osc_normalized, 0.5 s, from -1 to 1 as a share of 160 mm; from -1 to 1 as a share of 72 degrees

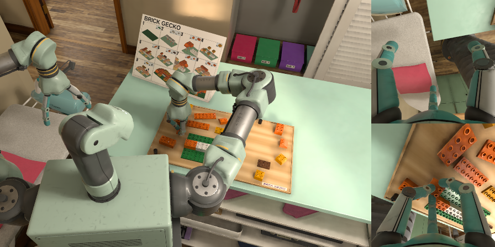R 482 -181 52, 0 1 -100, -24 -97 -1, 18, tips 0 -3 144, 21 10 146, -22 10 146. L 451 219 234, 0 0 -100, 0 -100 0, 142, tips 0 82 147, 71 -41 147, -71 -41 147. Base. Camera -279 -141 970, 65 -6 -76, -7 -100 2

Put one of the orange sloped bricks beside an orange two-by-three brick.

[-0.438, -0.112, 0.023, 0.047, -0.032, 0.765, 0.96, 0.000, 0.000, 0.000, 0.000, 0.000, 0.000, 0.008, 0.005, -0.004, -0.002, 0.000, 0.001, 0.000, 0.000, 0.000, -1.00, 0.000, 0.000, 0.000, 0.000, 0.000, 0.000, 0.000, 0.000, 0.000, 0.000, 0.000, 0.000]
